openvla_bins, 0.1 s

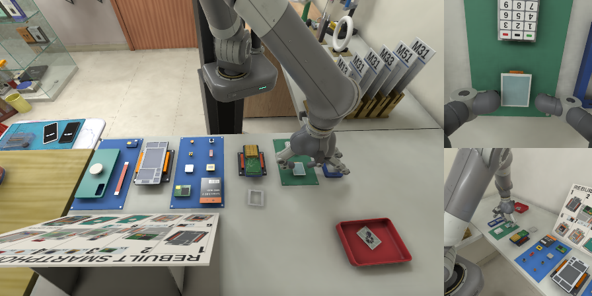R 251 59 636, 7 59 80, 100 -4 -5, 38, tips 0 -32 158, 30 125 157, 0 29 160, -30 125 157. Base. Camera 586, -4 -60 -80

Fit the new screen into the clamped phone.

128 129 130 128 128 128 64 128 128 128 128 128 128 128 128 128 128 128 128 128 128 128
